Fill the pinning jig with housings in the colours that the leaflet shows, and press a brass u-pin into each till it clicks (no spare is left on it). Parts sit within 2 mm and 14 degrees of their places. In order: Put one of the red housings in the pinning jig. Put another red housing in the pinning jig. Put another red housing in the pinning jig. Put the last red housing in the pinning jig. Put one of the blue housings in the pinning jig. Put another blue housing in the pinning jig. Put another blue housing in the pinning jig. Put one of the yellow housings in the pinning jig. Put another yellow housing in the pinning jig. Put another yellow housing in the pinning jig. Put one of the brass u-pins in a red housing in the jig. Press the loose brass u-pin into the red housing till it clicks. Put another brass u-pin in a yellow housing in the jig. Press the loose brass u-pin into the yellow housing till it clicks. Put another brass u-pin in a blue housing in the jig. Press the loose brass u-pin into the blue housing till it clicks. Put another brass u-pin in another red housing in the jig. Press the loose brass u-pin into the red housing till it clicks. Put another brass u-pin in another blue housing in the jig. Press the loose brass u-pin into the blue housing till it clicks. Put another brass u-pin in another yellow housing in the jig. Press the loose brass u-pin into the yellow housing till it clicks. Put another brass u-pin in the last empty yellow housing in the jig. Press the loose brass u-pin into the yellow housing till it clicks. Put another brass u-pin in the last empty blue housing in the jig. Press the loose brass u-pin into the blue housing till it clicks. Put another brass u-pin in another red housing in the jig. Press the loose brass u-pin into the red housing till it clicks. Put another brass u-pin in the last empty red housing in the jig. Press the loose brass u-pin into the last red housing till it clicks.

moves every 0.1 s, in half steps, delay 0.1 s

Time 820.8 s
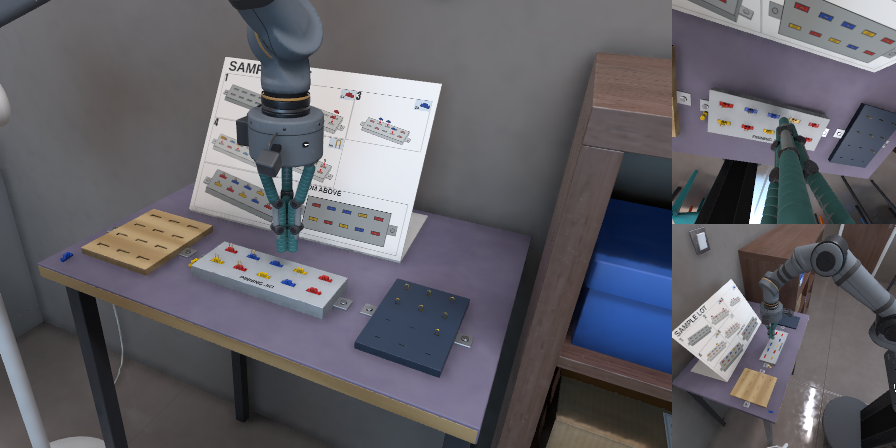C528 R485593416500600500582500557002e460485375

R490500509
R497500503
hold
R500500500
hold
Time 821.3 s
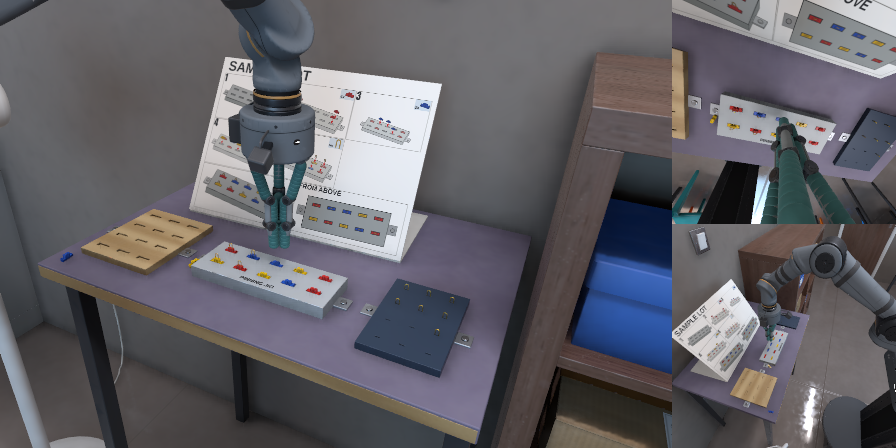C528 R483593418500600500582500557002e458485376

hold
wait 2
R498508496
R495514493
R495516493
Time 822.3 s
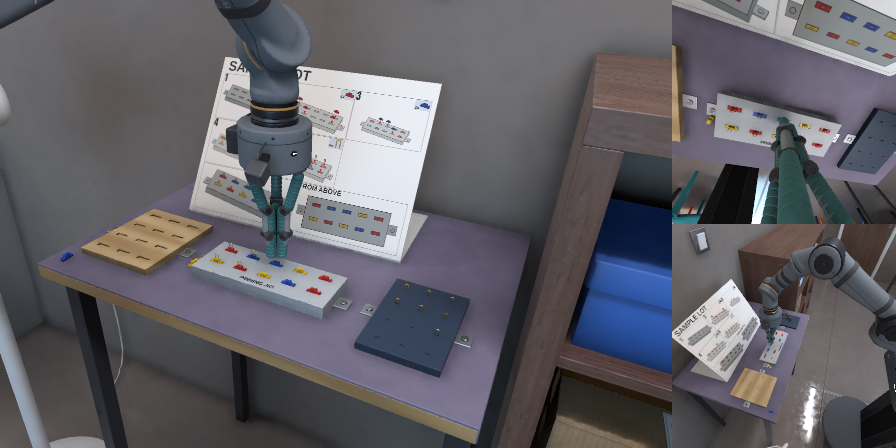C528 R482597417500600500582500557002e459486377

R500506500
R500504500
R500506500
R500506500
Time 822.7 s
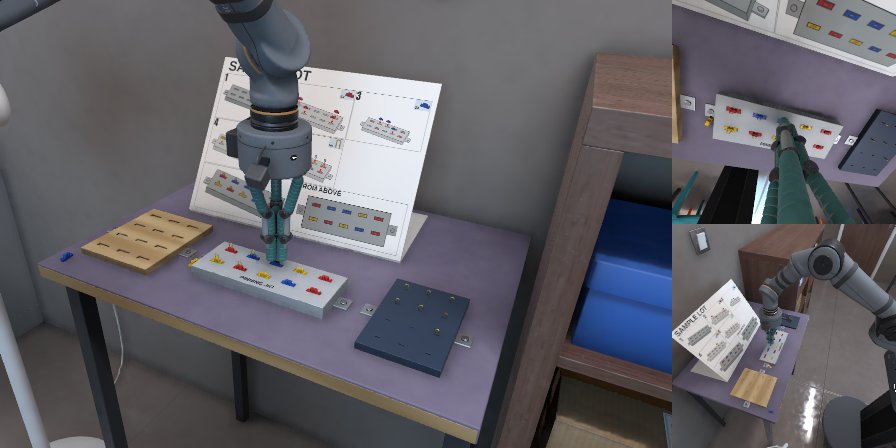C528 R482598417500600500582500557002e459487377

R500504500
hold
hold
hold
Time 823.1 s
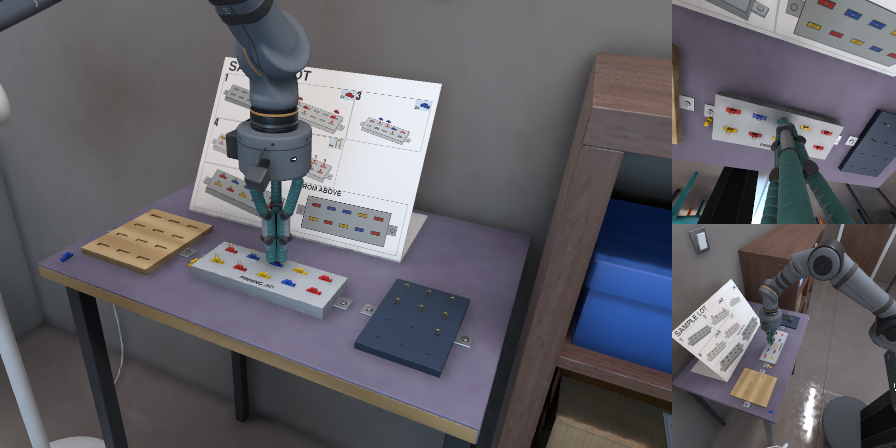C528 R482599417500600500582500557002e459487377

R500498500
R500494500
R500492500
hold
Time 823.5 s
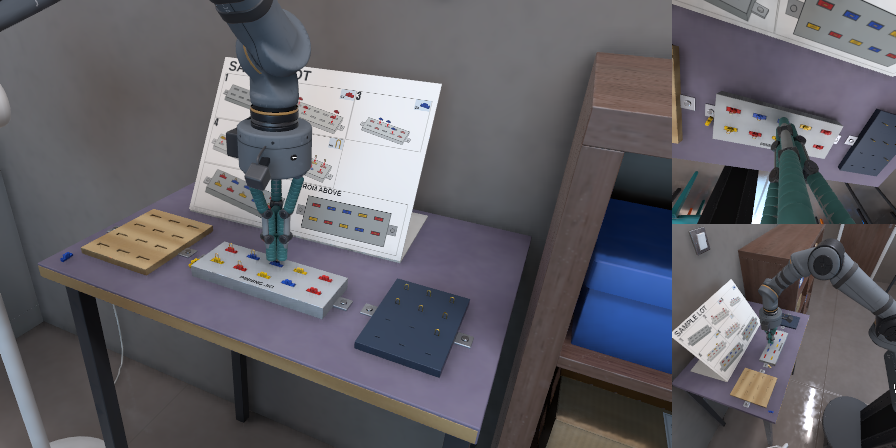C528 R482598417500600500582500557002e459487377

hold
R500502500
R500504500
R500504500
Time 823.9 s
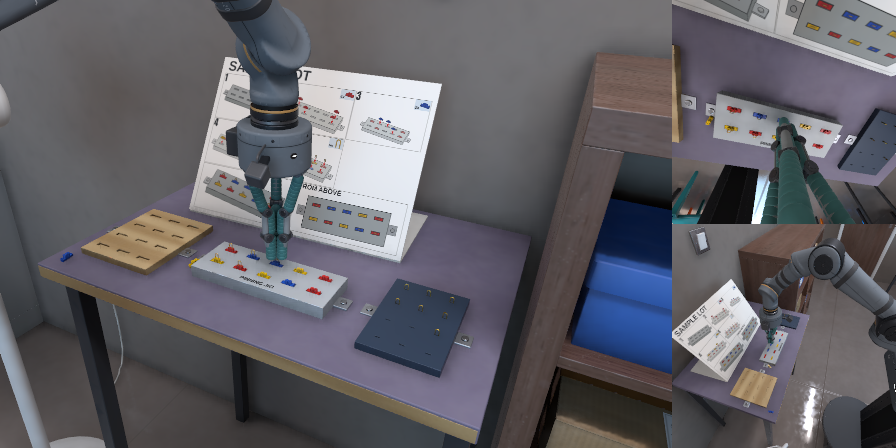C528 R482598417500600500582500557002e459486377

R500504500
R500504500
R500504500
R500504500
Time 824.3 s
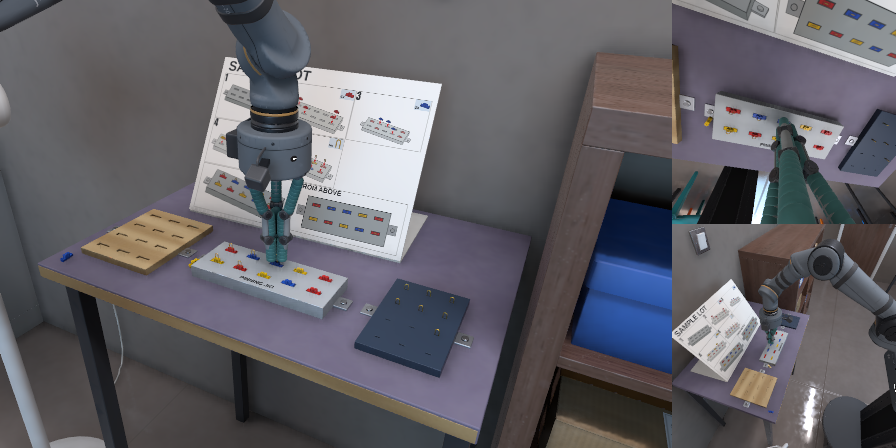C528 R482599417500600500582500557002e459487377

hold
hold
R500498500
R500494500
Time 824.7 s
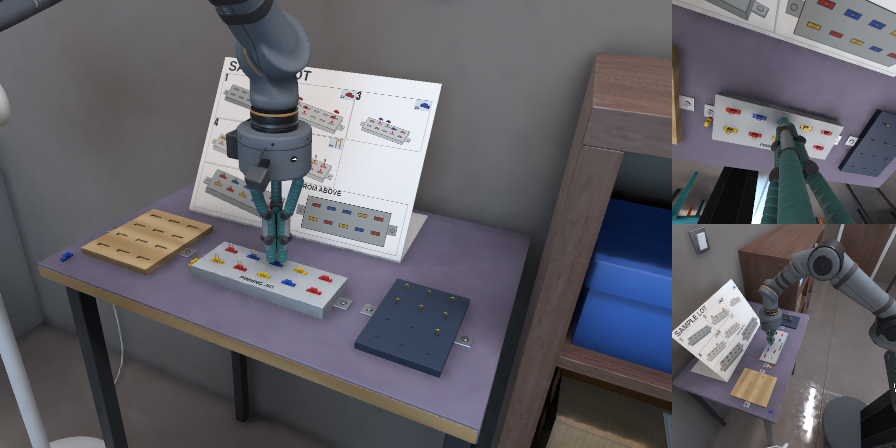C528 R482599417500600500582500557002e459487377

R500492500
R500494500
hold
R500502500
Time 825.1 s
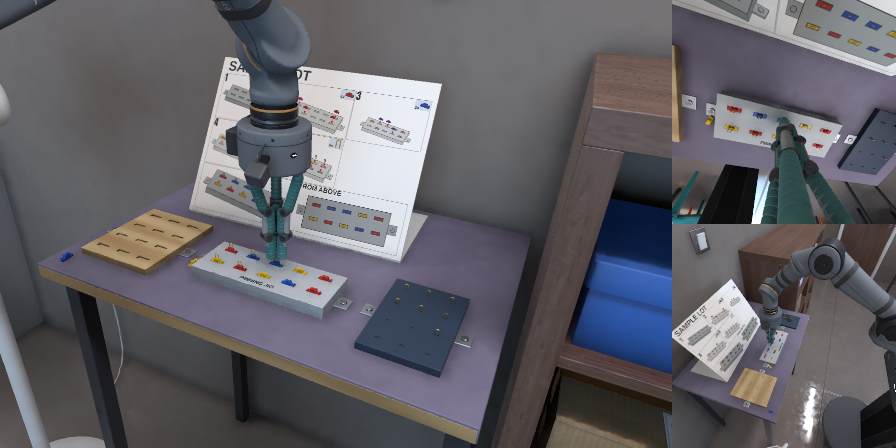C528 R482597417500600500582500557002e459486377

R500504500
R500504500
R500504500
R500506500
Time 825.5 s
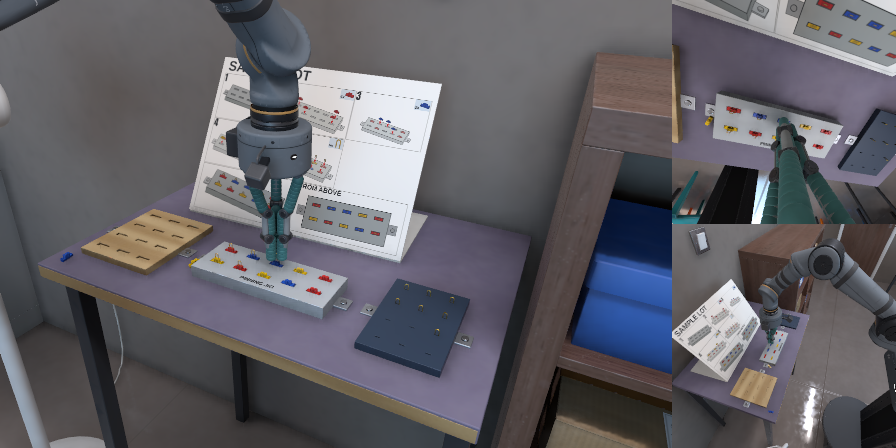C528 R482598417500600500582500557002e459486377

R500506500
R500504500
hold
hold
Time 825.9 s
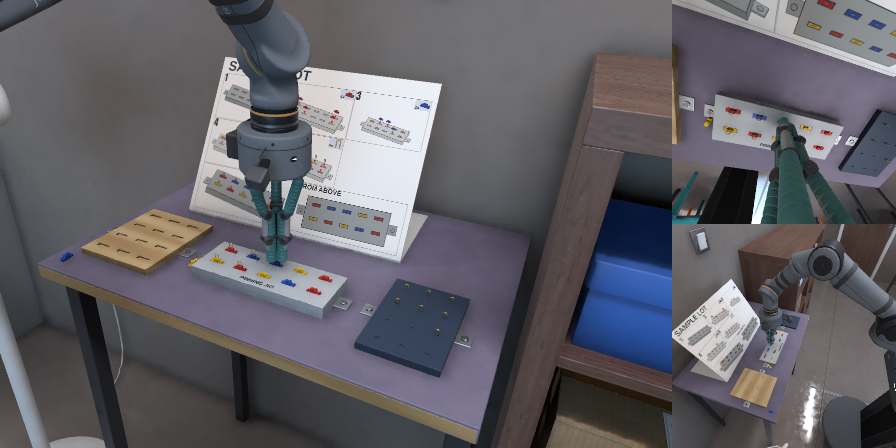C528 R482599417500600500582500557002e459487377

hold
R500498500
R500494500
R500490500
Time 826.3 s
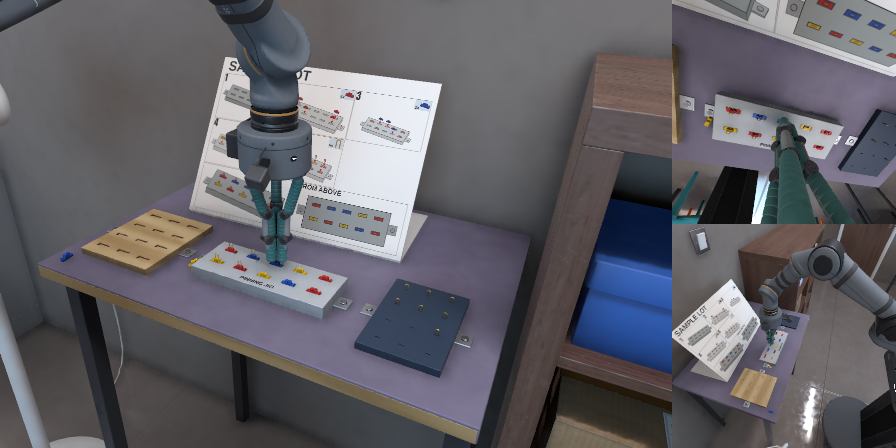C528 R482598417500600500582500557002e459487377

R500486500
R503480505
R505476509
R505484507
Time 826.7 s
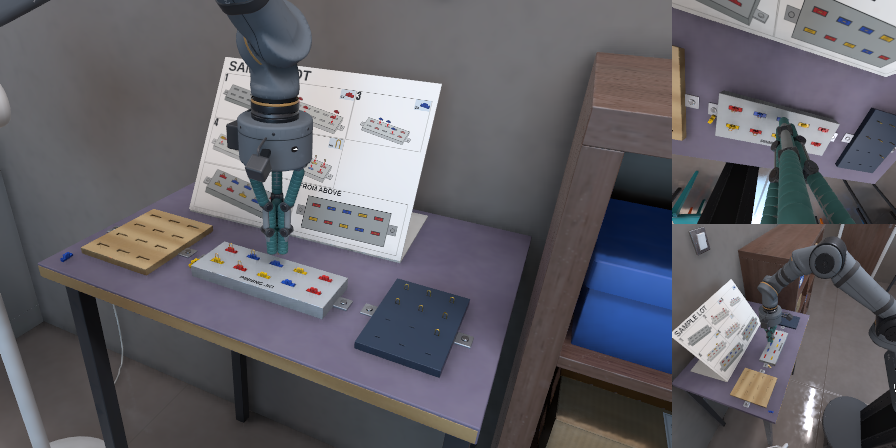C528 R482595417500600500582500557002e459485377

hold
hold
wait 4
R497506497
R495512493
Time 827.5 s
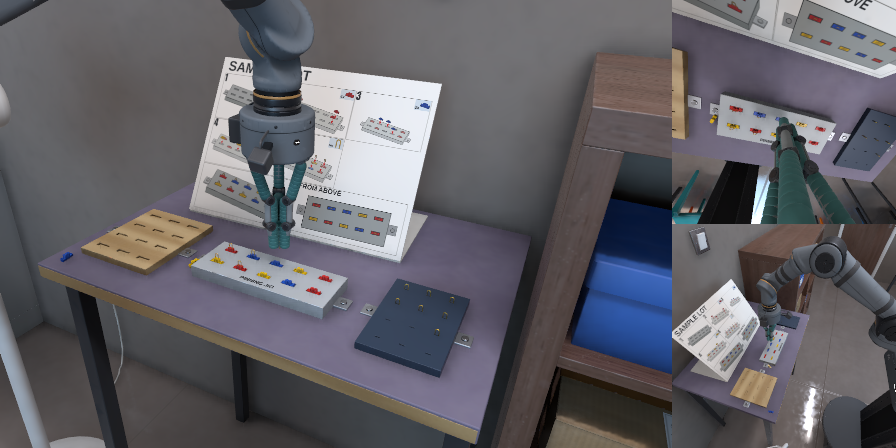C528 R483593418500600500582500557002e458485376

R497516495
R498514496
R498512499
R500508500
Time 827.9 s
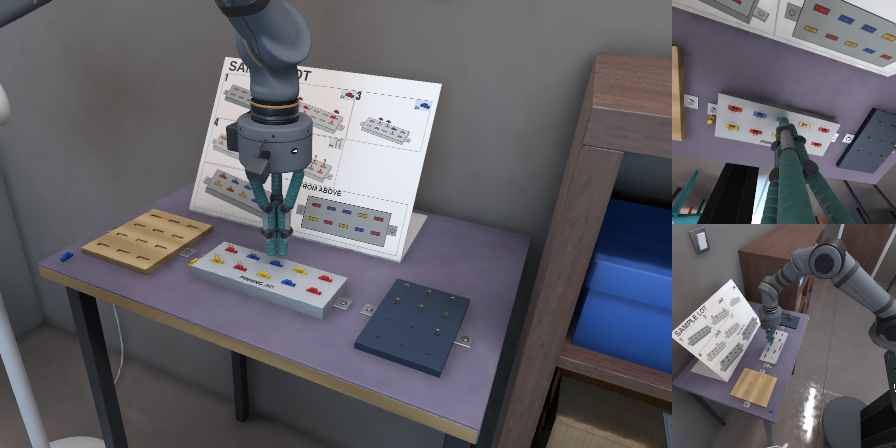C528 R482596417500600500582500557002e459486377

R500506500
R500506500
R500506500
R500504500
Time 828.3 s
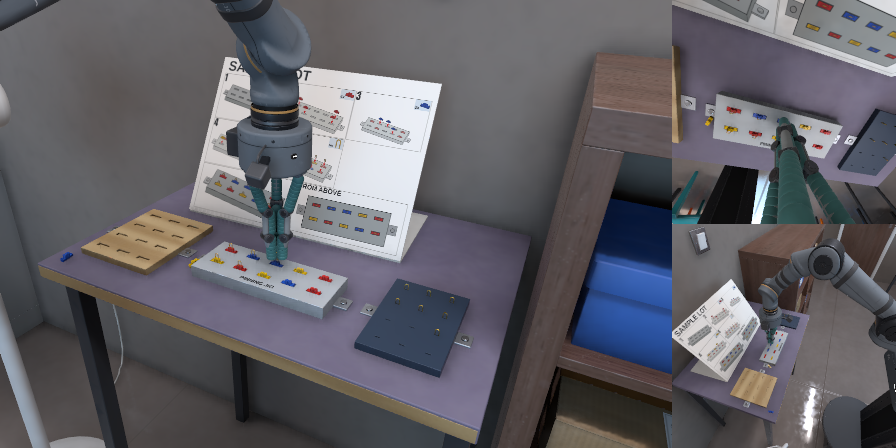C528 R482598417500600500582500557002e459487377

R500504500
R500504500
R500504500
hold
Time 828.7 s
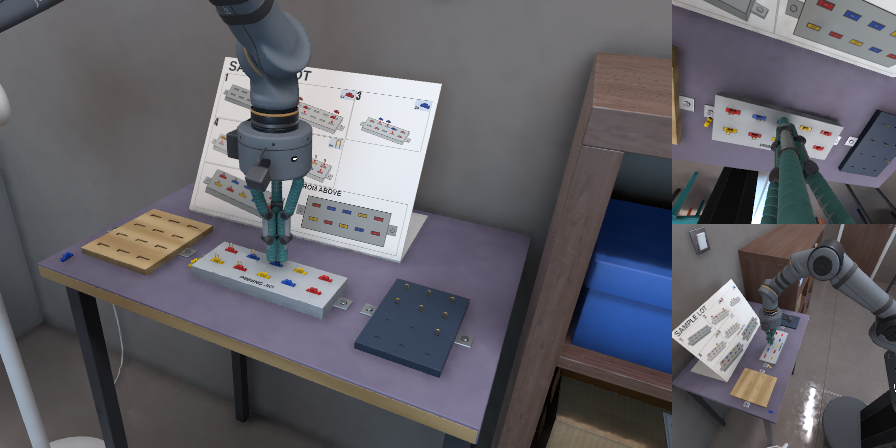C528 R482599417500600500582500557002e459487377

hold
hold
hold
R498506499
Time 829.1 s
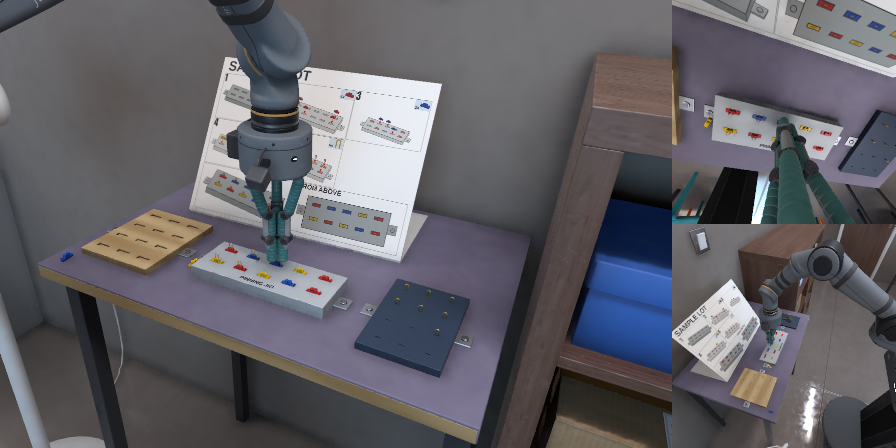C528 R482599417500600501582500557002e459487377

hold
hold
hold
R498500499
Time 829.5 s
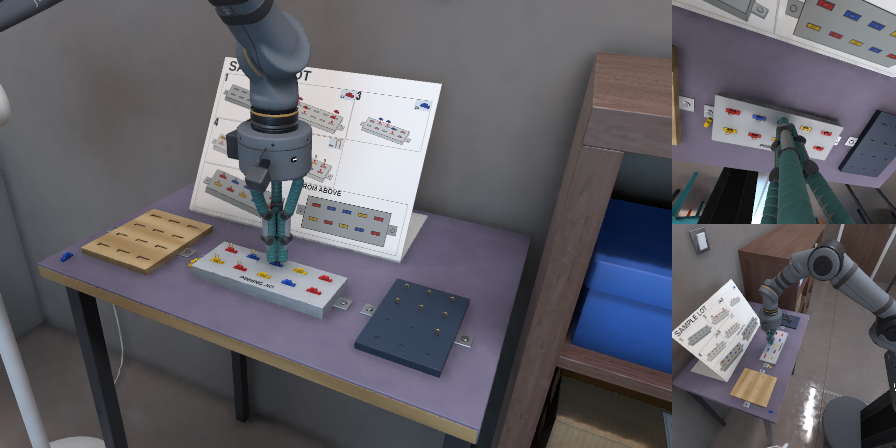C528 R482599417500600501582500557002e459487377

R498494499
R500492500
R500492500
hold
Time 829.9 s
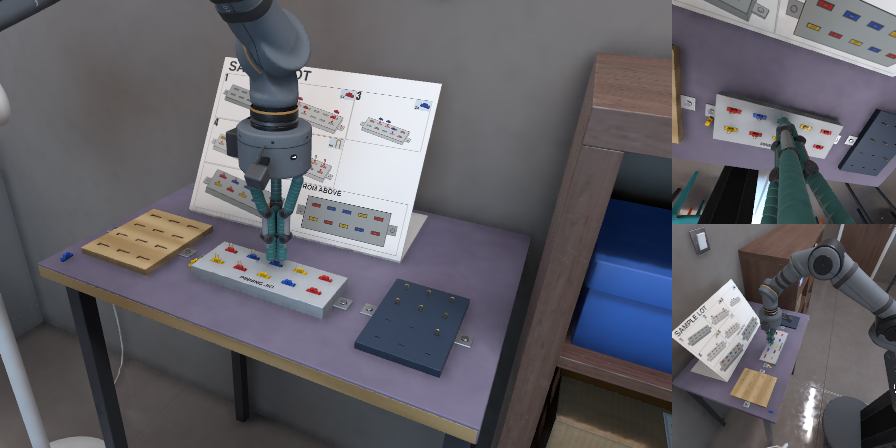C528 R482598417500600500582500557002e459486377

R500502500
R500504500
R500504500
R500504500
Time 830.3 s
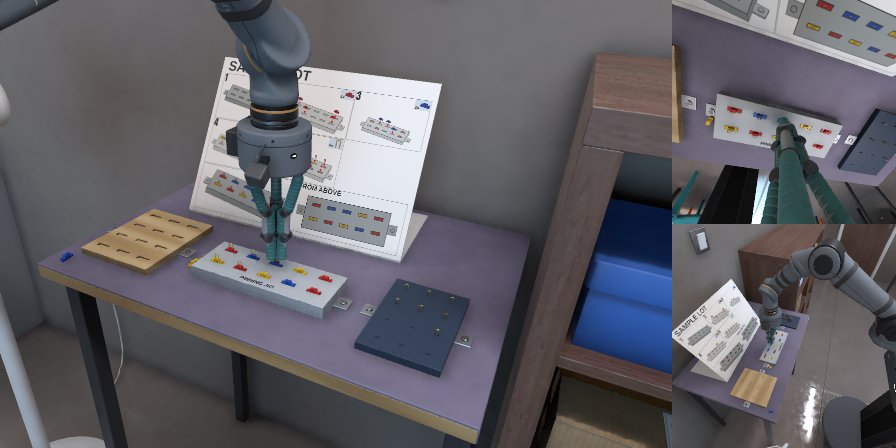C528 R482598417500600500582500557002e459486377

R500506500
R500506500
R500504500
R498504499
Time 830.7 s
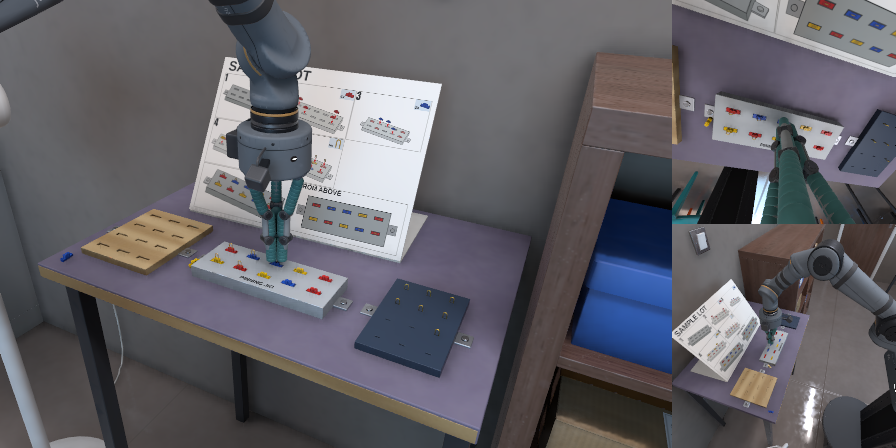C528 R482599417500600500582500557002e459487377

hold
hold
R500498500
R500494500
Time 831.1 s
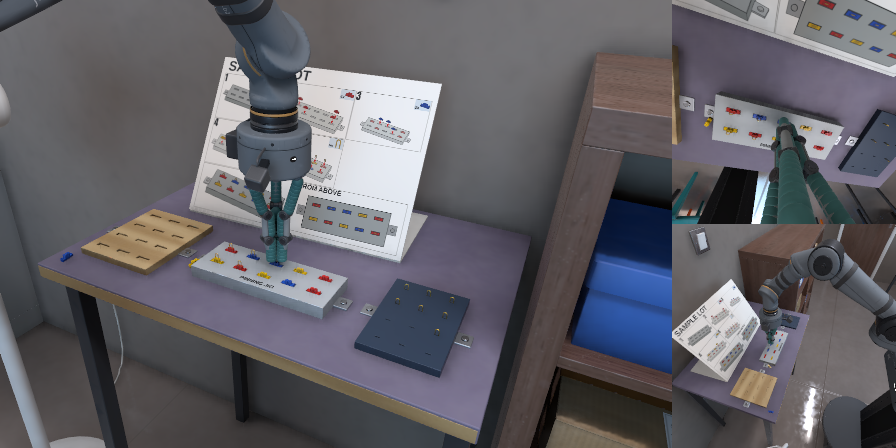C528 R482599417500600501582500557002e459487377

R501492498
R501494498
hold
R502502501
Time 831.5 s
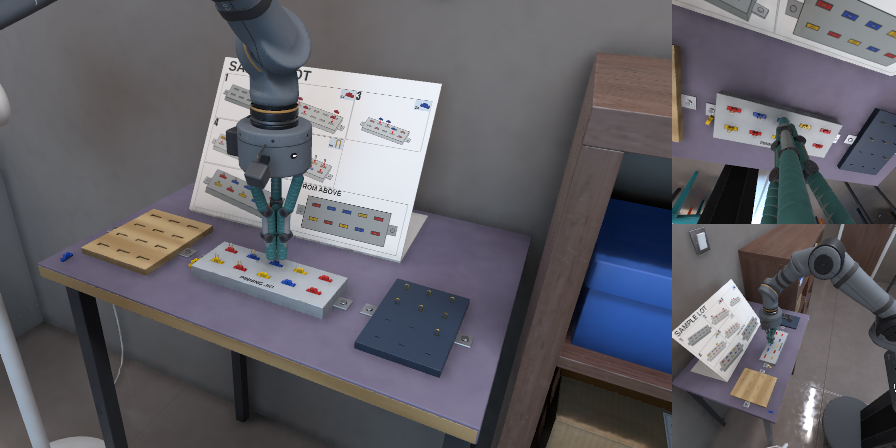C528 R482597417500600500582500557002e459486377

R502504501498498499500
R500504500
R500504500500500500500
R500506500
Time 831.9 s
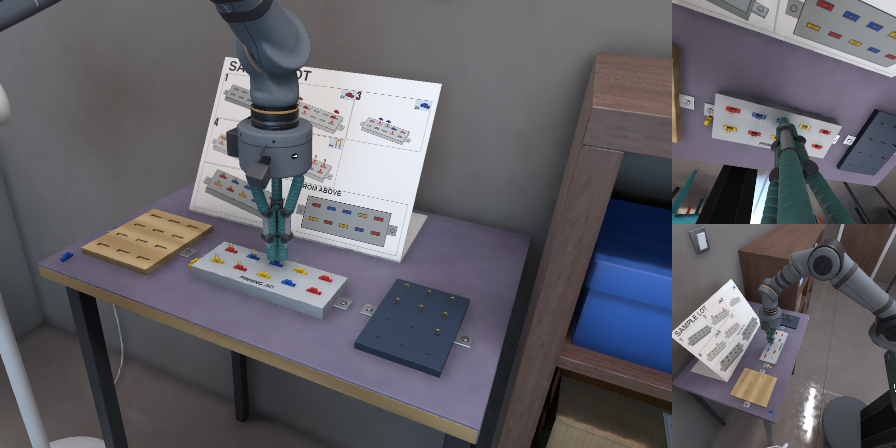C528 R482598417500600500582500558002e459487377

hold
R500504500
hold
hold
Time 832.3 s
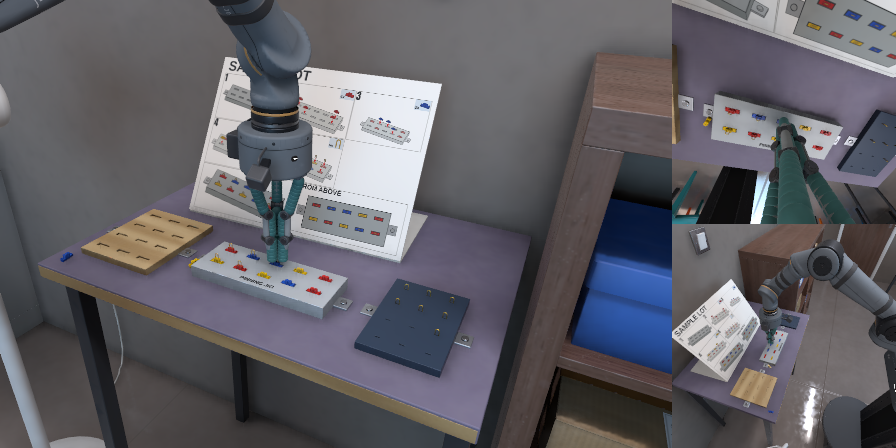C528 R482599417500600500582500557002e459487377

hold
hold
hold
R500504500
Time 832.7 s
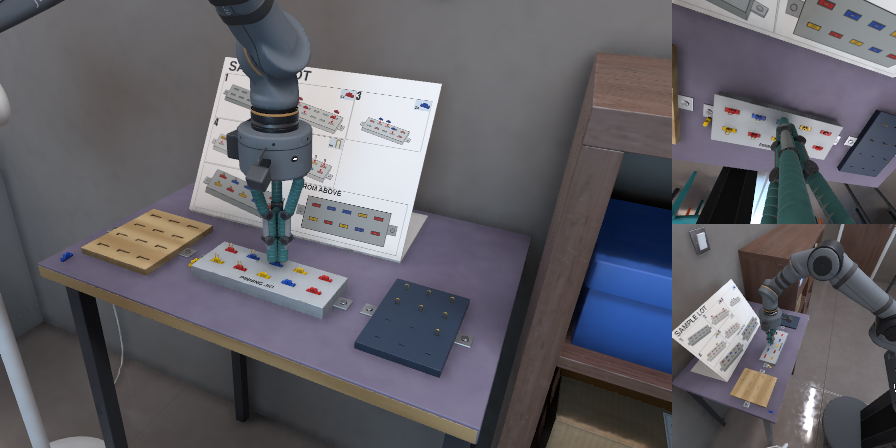C528 R482599417500600500582500557002e459487377

R500506500
hold
hold
hold
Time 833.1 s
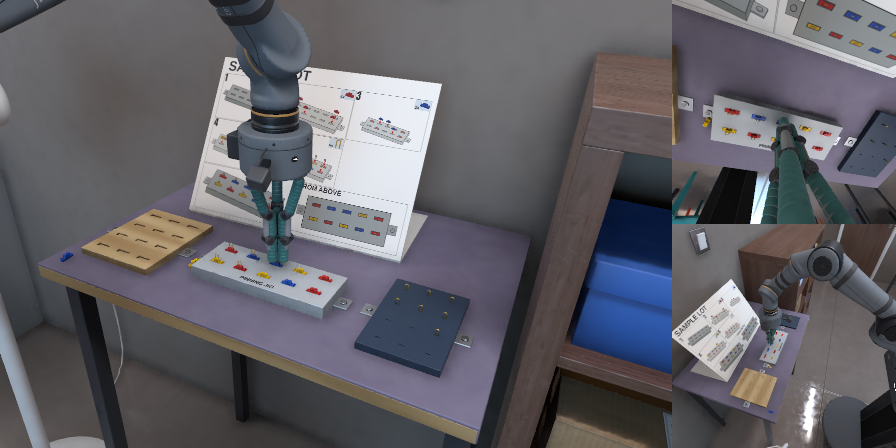C528 R482599417500600500582500557002e459487378

hold
hold
hold
R497498497
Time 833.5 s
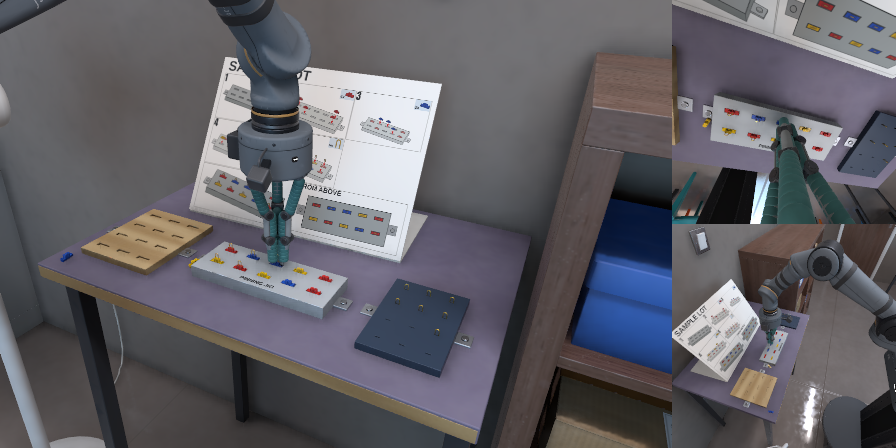C528 R482599417500600500582500558002e459487378

R500492500
R500486500
R500484500
R502480504
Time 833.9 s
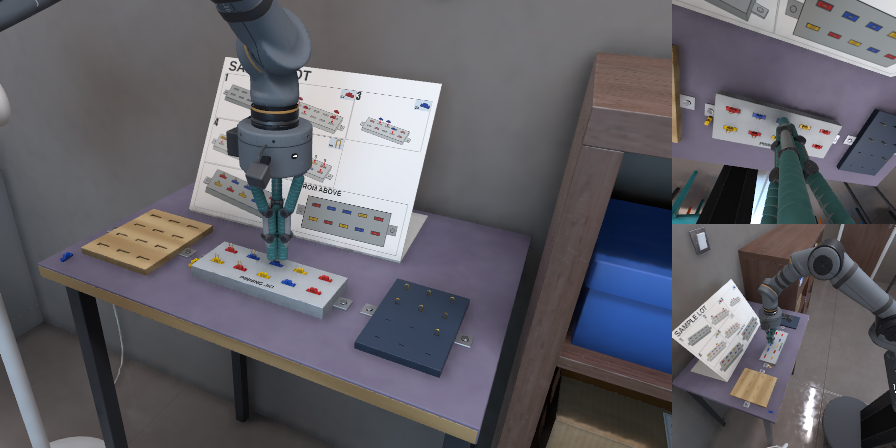C528 R482597417500600500582500557002e459486377

R505478509
R504484508
hold
hold
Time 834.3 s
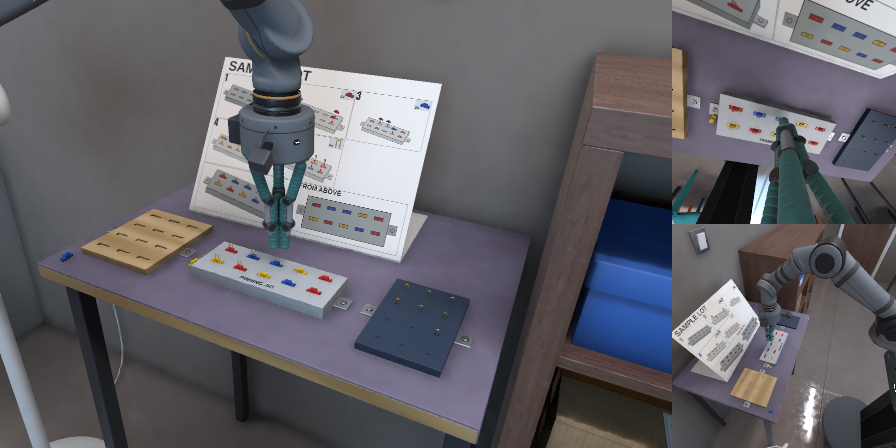C528 R483593418500600500582500557002e458485377

hold
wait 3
R498508496
R496514492
R498516493
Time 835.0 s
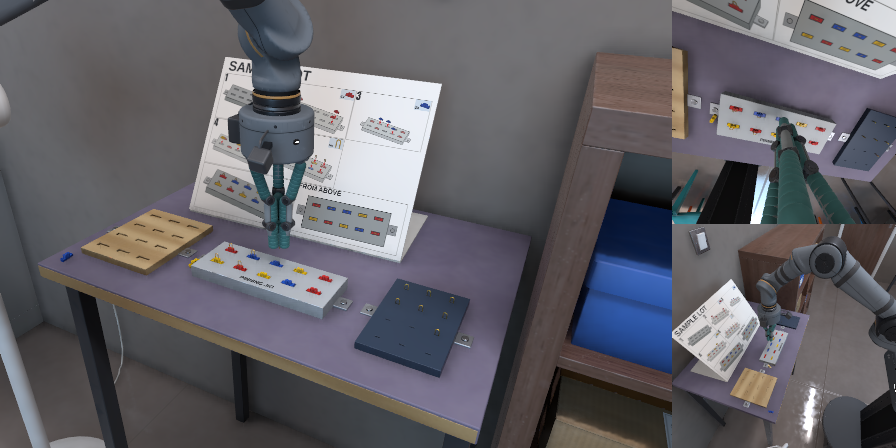C528 R482594418500600500582500557002e458485377

R498514496
R500512497
R500508500
R500506500
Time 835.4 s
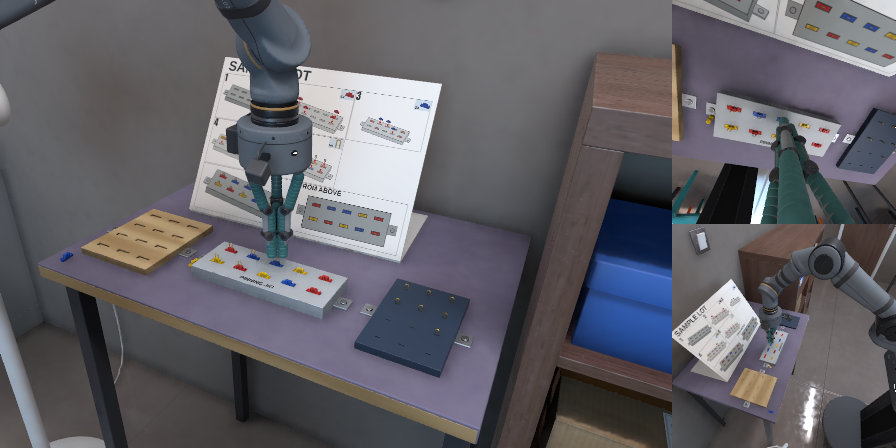C528 R482597417500600500582500557002e459486377

R500506500
R500506500
R500504500
R500504500
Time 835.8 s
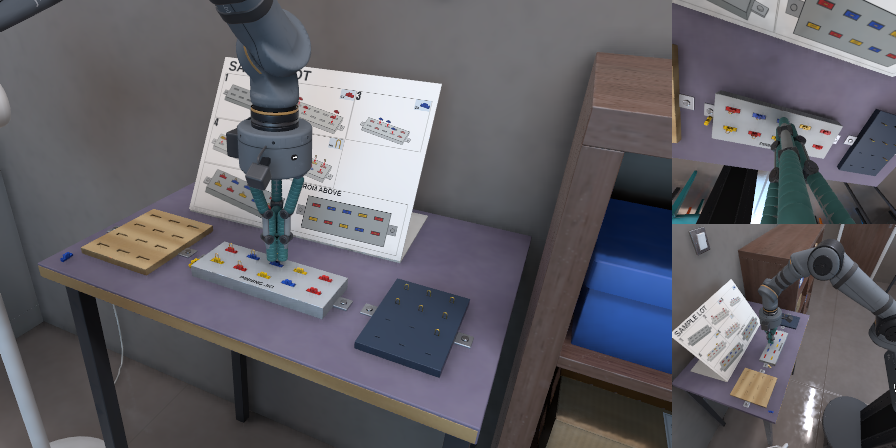C528 R482598417500600500582500557002e459487377

R500504500
hold
hold
hold
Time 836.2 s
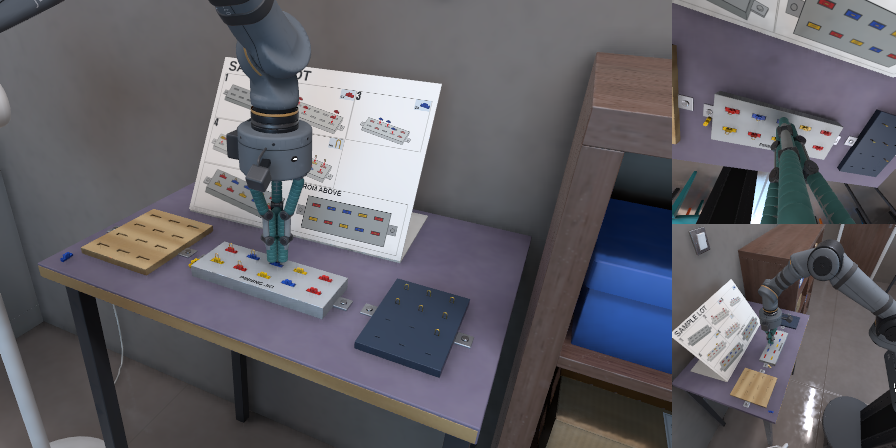C528 R482599417500600500582500557002e459487377

hold
hold
R498504499
R498506499
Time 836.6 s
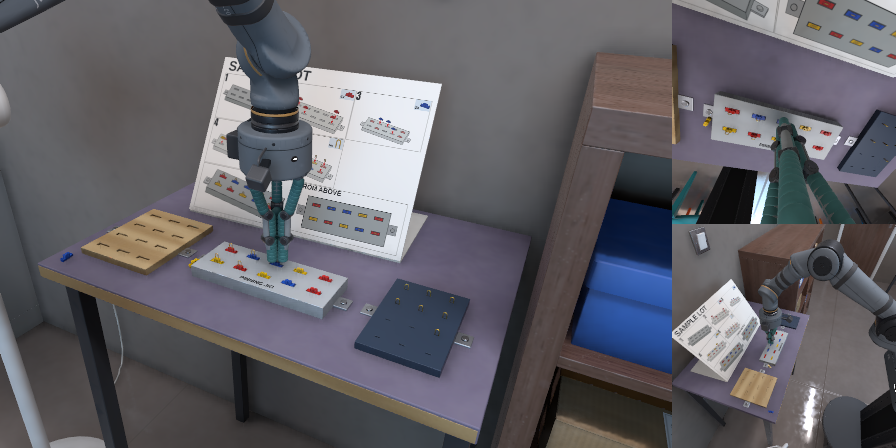C528 R482599417500600500582500557002e459487377

hold
hold
hold
hold
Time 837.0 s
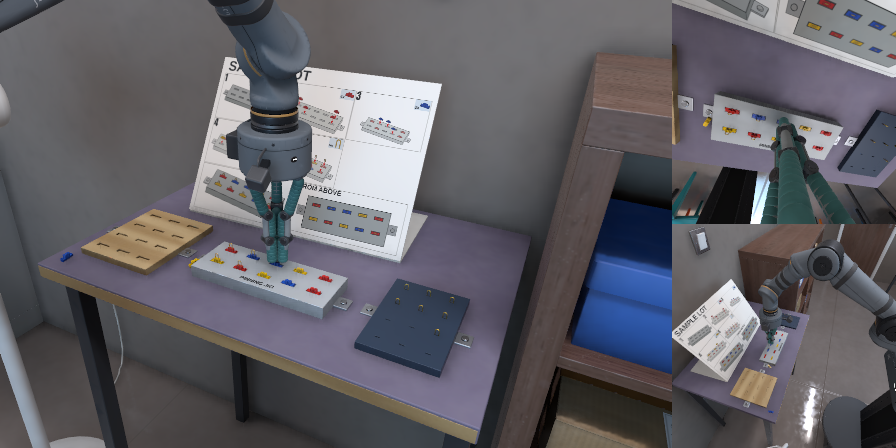C528 R482599417500600500582500557002e459487377

hold
R500498500
R500494500
R500492500
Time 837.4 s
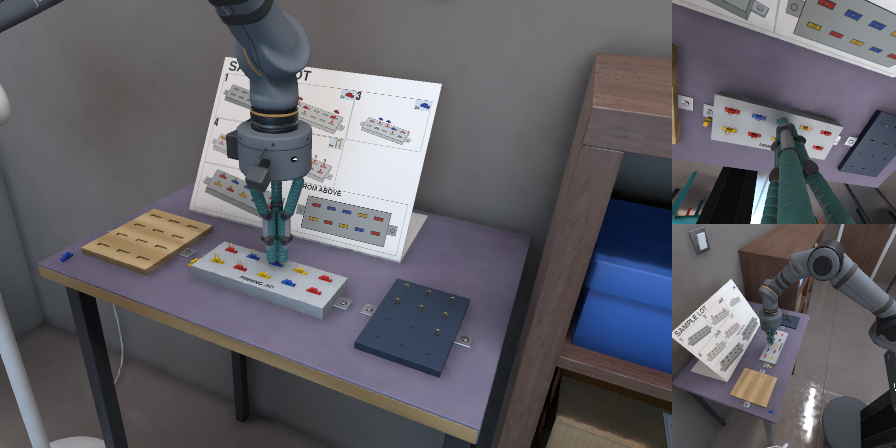C528 R482598417500600500582500557002e459487377

R498492499
hold
R500502500
R500504500
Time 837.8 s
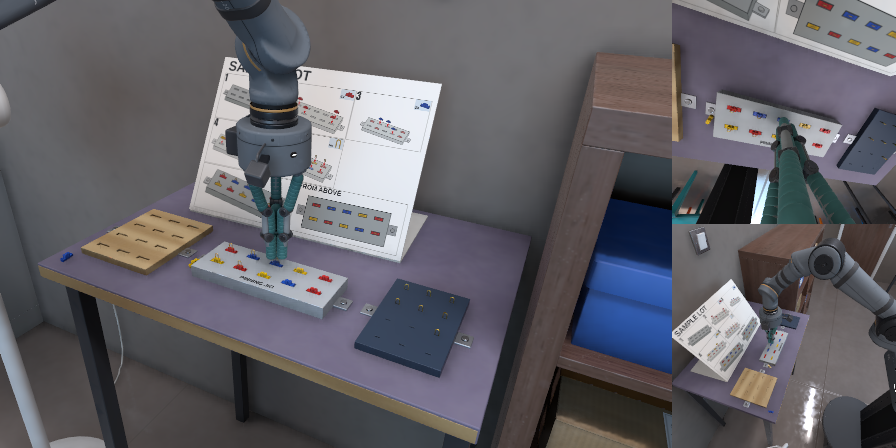C528 R482597417500600500582500557002e459486377

R500506500
R500506500
hold
R500504500
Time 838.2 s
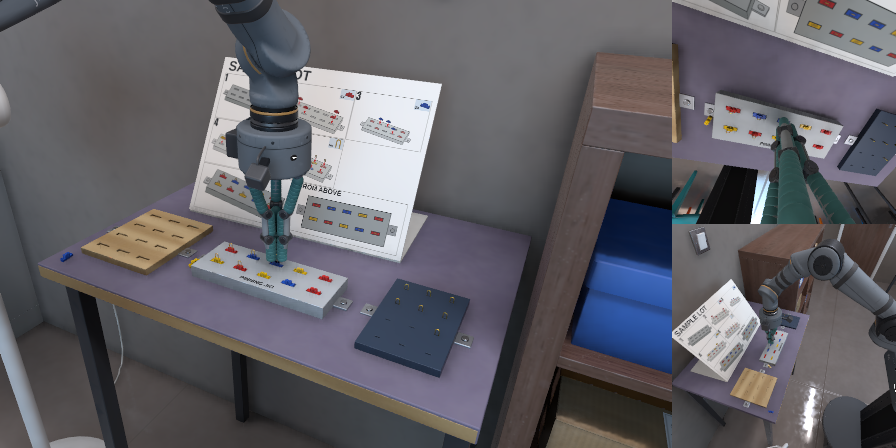C528 R482598417500600500582500557002e459487377

R500504500
hold
hold
R500504500
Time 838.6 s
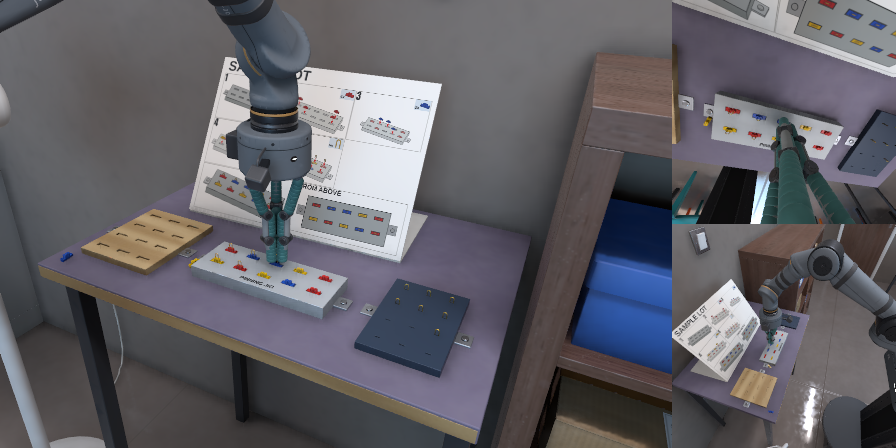C528 R482599417500600500582500557002e459487377

R500506500
hold
hold
R498498499
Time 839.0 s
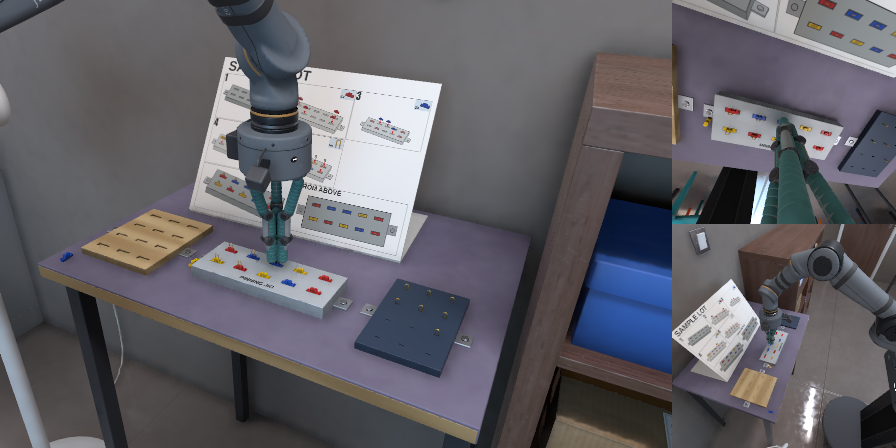C528 R482599417500600500582500557002e459487378

R498494499
R500492500
R500492500
hold
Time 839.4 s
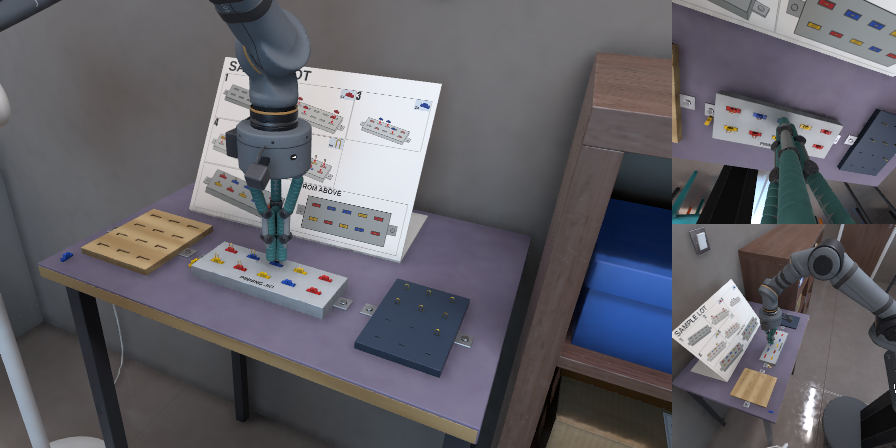C528 R482598417500600500582500557002e459486377

R500502500
R500504500
R500506500
hold
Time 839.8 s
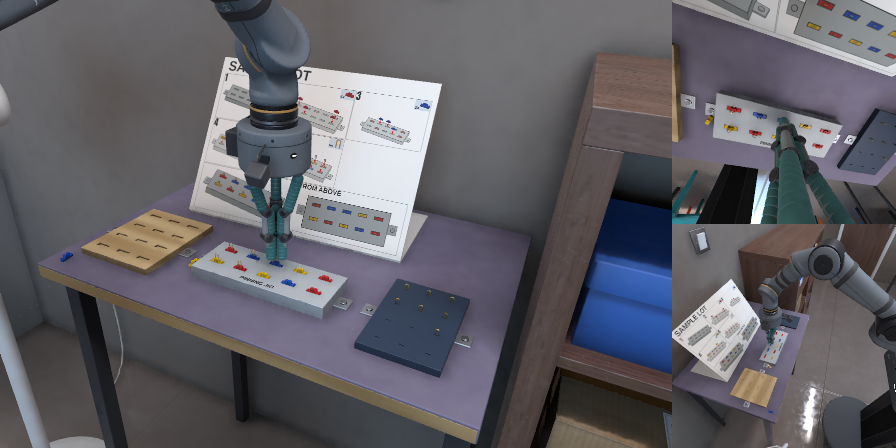C528 R482598417500600500582500557002e459486377

R500504500
R500504500
R500506500
hold
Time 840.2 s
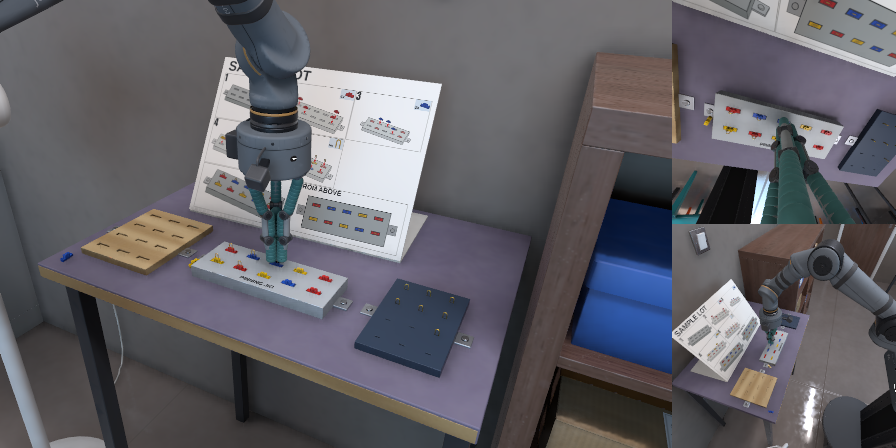C528 R482599417500600500582500557002e459487377

hold
hold
hold
hold
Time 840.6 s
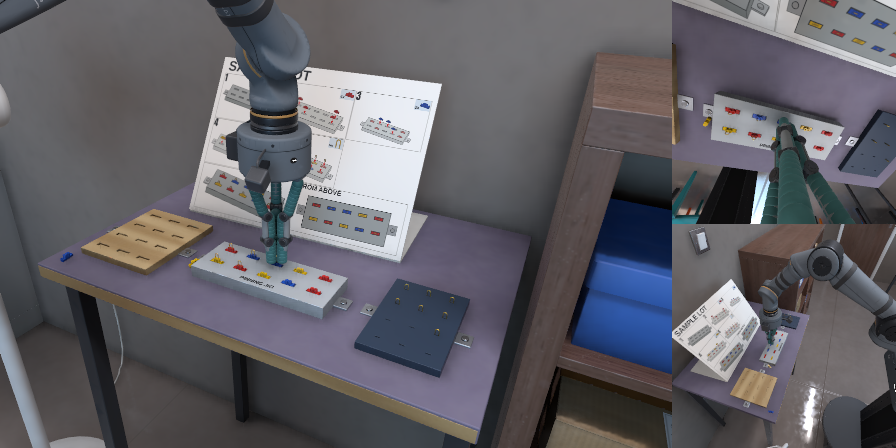C528 R482599417500600500582500557002e459487378

R500500500500500500510
R500500500500500500507
hold
hold
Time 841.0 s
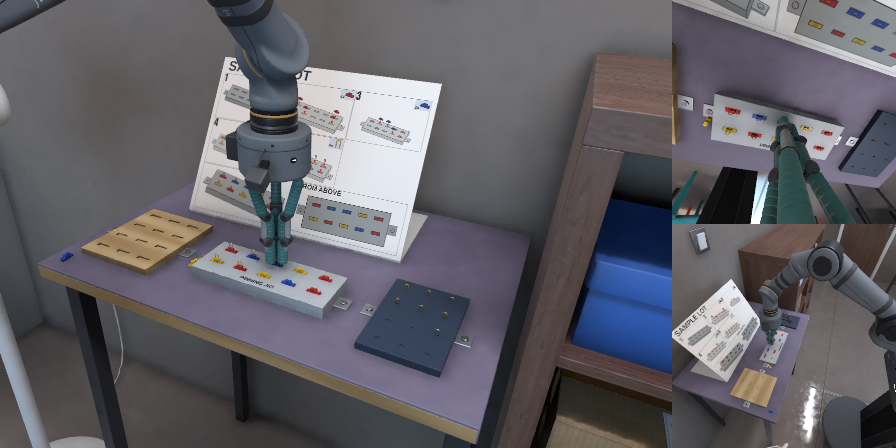C528 R482599417500600500582500557009e459487378

hold
hold
R500492500
R500486500
R497486500
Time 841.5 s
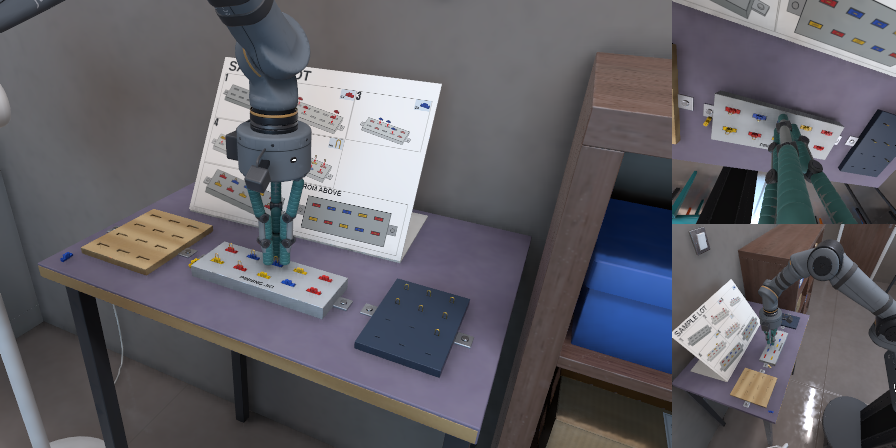C528 R482599417500600500582500557013e459487377

R495490503500500500487
R491496505
R491500505
R495504503
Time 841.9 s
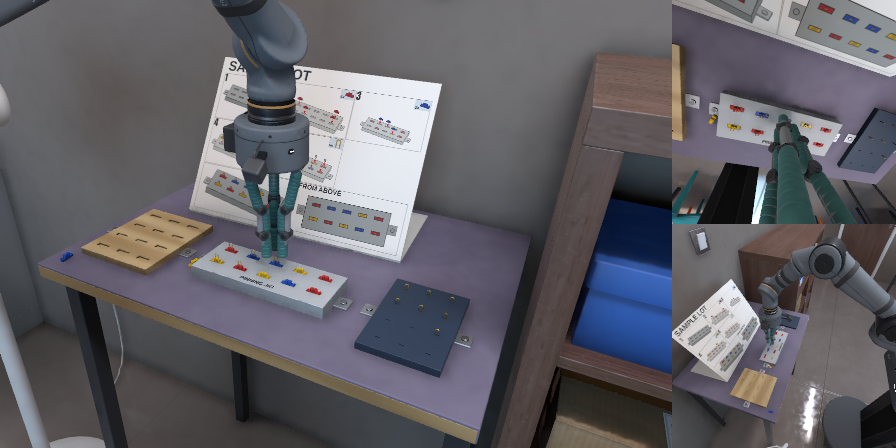C528 R480596417500600500582500557005e457485377

R499506502
R500510500
R498510499
R498510499
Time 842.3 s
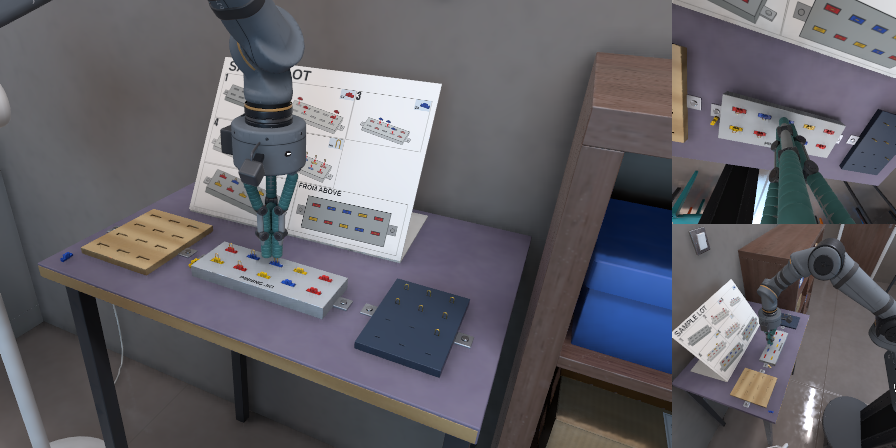C528 R480598417500600500582500557002e457486378

R498516499
R497518500
R496520499
hold
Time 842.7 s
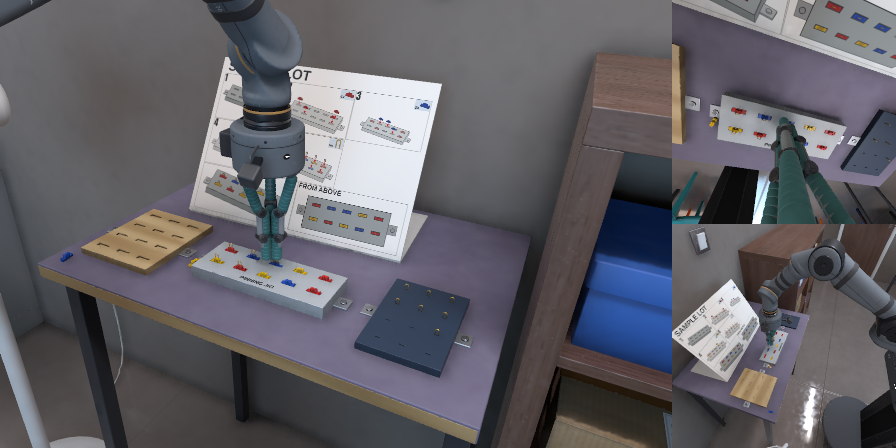C528 R480598418501600500582499557002e457486378

hold
hold
hold
R498508499
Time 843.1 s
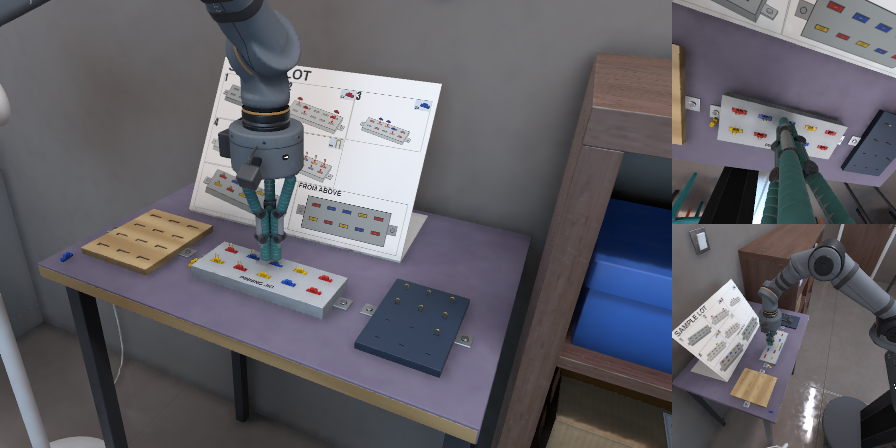C528 R480598417501600500582499557002e457486378

R498498499
R498490499
R503480497499500502520
R519482487500500500500
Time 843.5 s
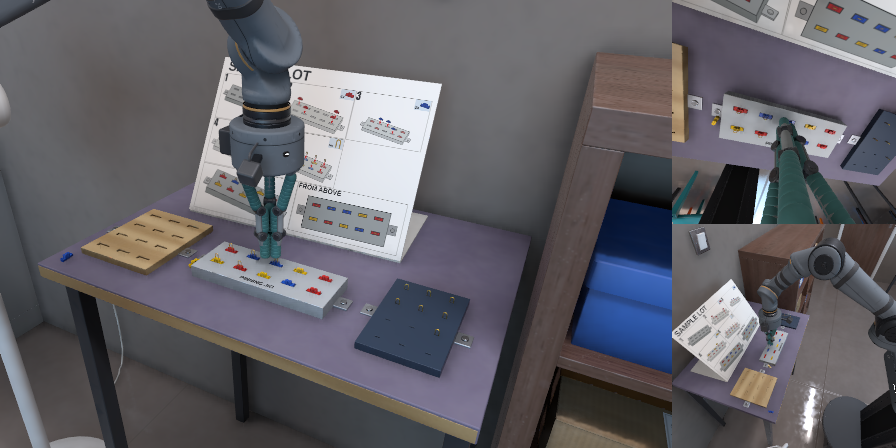C528 R479597417500600500582500557002e457486378

R540492474
R568498455
R593500442
R606500432
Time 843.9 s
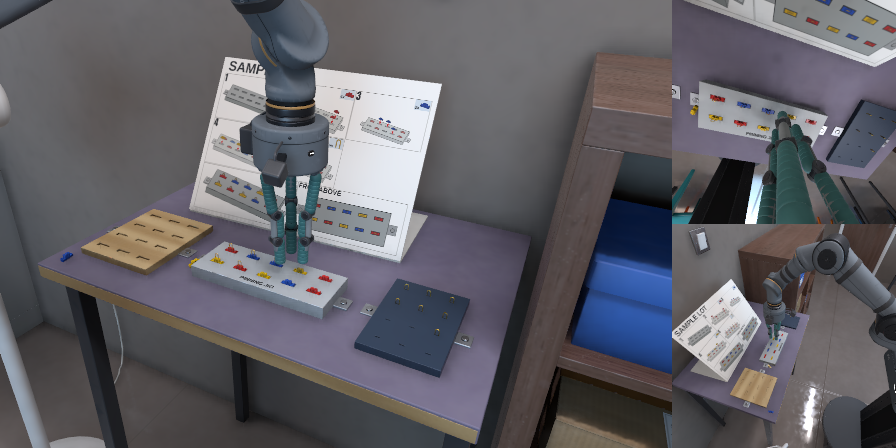C528 R491595410500600500582500557022e462484373

R609500429
R610500428
R609500429
R604500431
